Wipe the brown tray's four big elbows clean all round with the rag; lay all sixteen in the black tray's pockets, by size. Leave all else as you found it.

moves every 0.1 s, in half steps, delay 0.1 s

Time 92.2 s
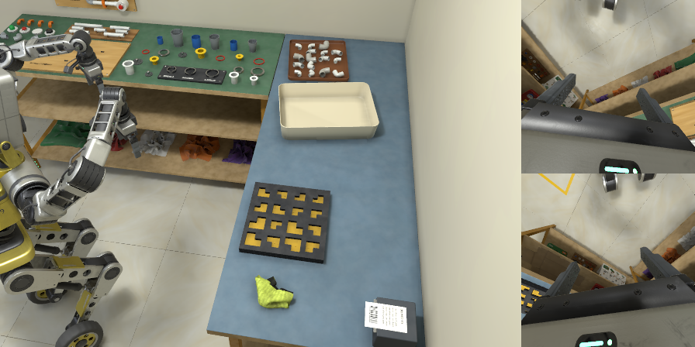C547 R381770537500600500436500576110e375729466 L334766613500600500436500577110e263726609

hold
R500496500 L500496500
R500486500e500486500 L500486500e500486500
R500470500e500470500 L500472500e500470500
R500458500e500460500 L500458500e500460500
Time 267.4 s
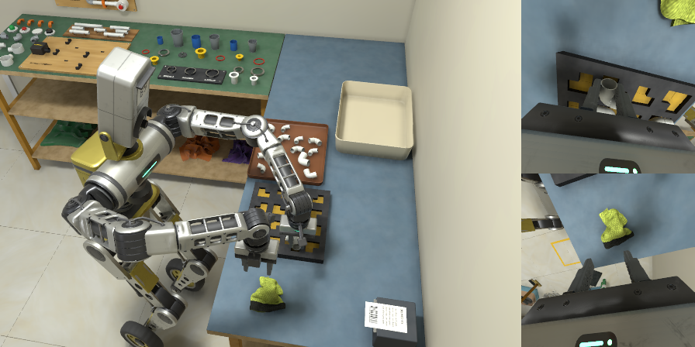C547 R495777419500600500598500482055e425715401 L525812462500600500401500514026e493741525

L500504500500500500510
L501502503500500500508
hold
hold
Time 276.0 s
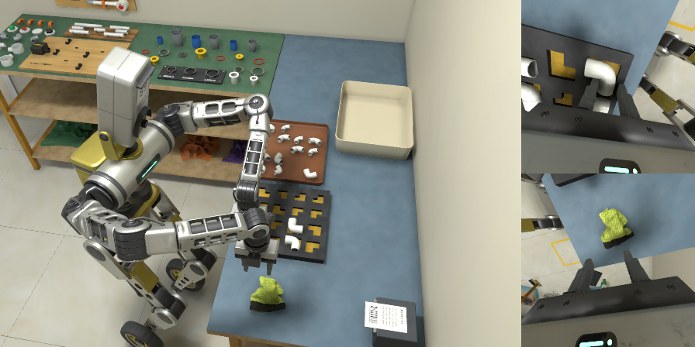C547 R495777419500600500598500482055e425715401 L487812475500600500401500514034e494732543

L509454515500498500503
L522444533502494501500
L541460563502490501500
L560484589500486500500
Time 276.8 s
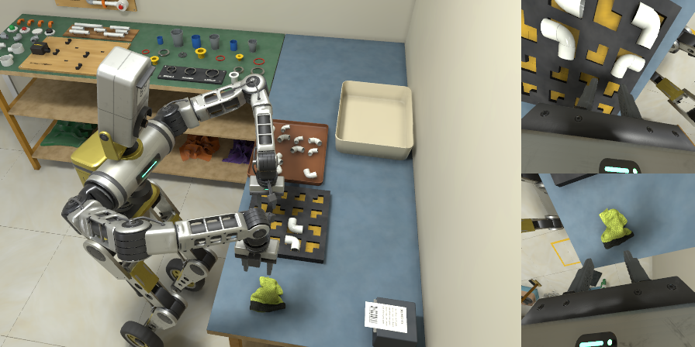C547 R495777419500600500598500482055e425715401 L505802502500600500400500500037e489730572

L569502601502484501500
L569500601500484500500
L568500603500484500500
L569500601501484498500
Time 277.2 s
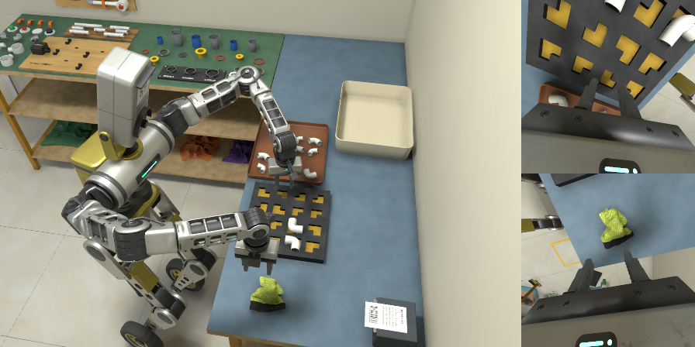C547 R495777419500600500598500482055e425715401 L520802523500600500401500489037e482734586

L569500601503484499500
L568502599502486501500
L556518584500488500500e494508510
L542532561501490498500e498506503
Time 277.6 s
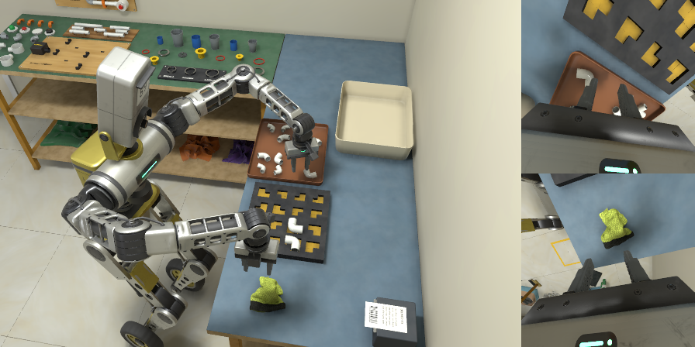C547 R495777419500600500598500482055e425715401 L534802545499600500403499478037e480737590

L522530533
L508522510
L502512501
hold
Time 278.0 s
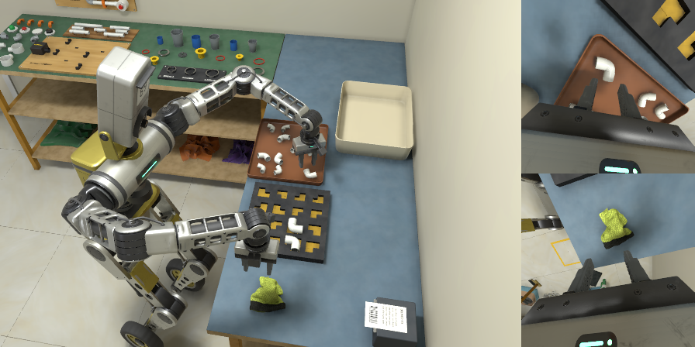C547 R495777419500600500598500482055e425715401 L539808551500600500403500474037e480738590

hold
hold
L499514497
L499528497
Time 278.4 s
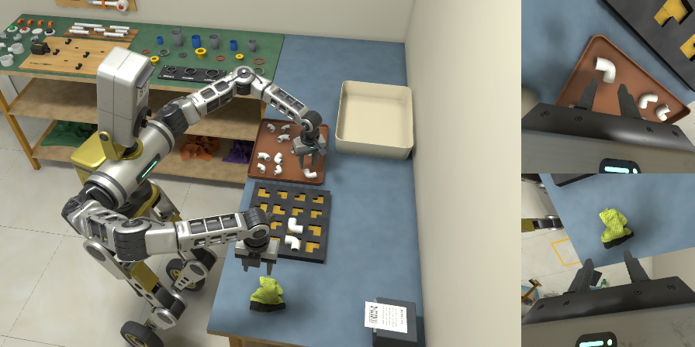C547 R495777419500600500598500482055e425715401 L539809551500600500403500474037e480739590

L500534500
L500530500
L500522500
L500514500
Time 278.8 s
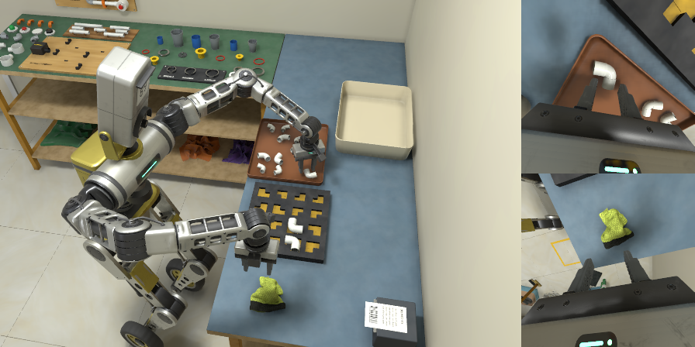C547 R495777419500600500598500482055e425715401 L539815551500600501403500474037e481740589

L500508500
L500504500500500500463
hold
hold
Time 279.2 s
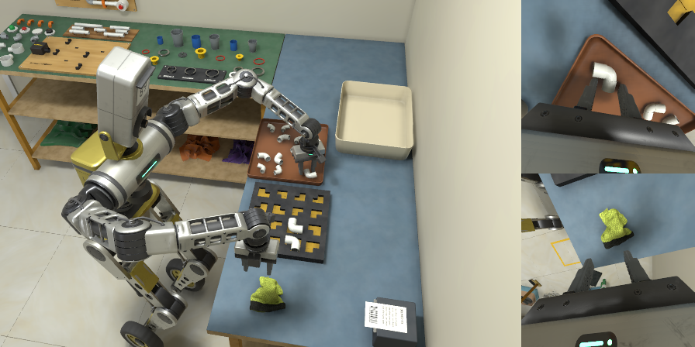C547 R495777419500600500598500482055e425715401 L539816551500600501403500474021e481741589

hold
L500498500
L500486500
L498470499
L497448498
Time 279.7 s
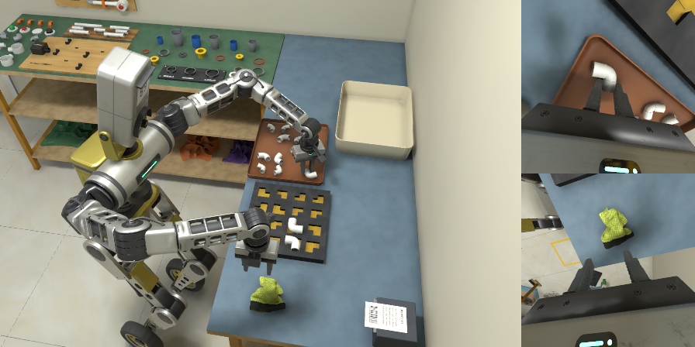C547 R495777419500600500598500482055e425715401 L539814551500600500403500474021e481740590

L491432495500502500500
L462438479500510500500
L430456461500518500500
L406478447499526502500e474492526
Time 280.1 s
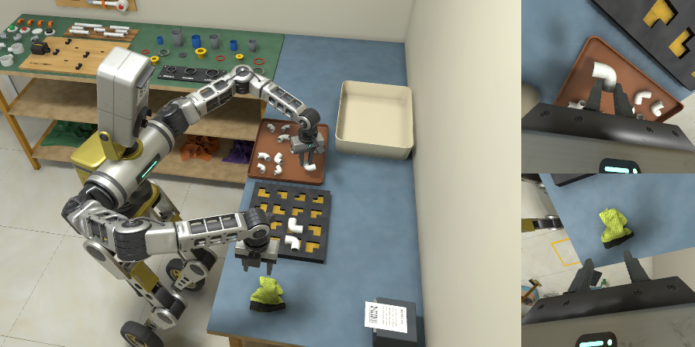C547 R495777419500600500598500482055e425715401 L533802548501600500402501479021e477737594

L396494440499528502500
L391500437501528503500
L391502437501528503500
L399508442499528502500
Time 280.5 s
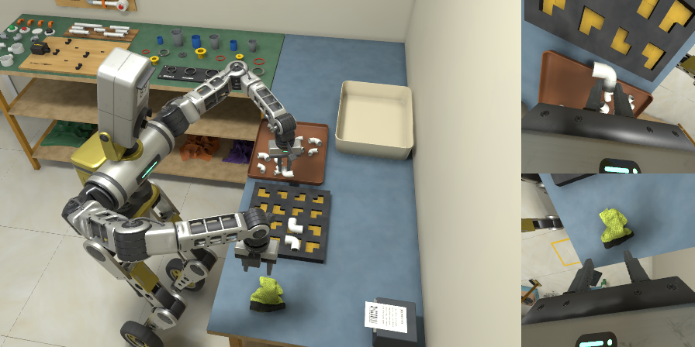C547 R495777419500600500598500482055e425715401 L511800535501600501400501500021e474737597

L413516451499524502500
L444520468499514502500
L478520486
L495514497
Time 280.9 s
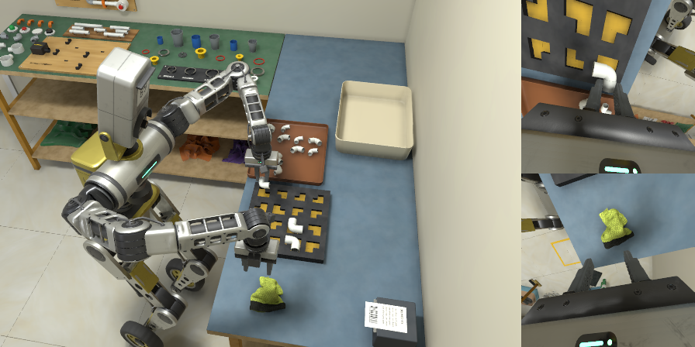C547 R495777418500600500598500482055e425715401 L495803527500600500401500514021e476737595

hold
hold
hold
L502514501e502494497
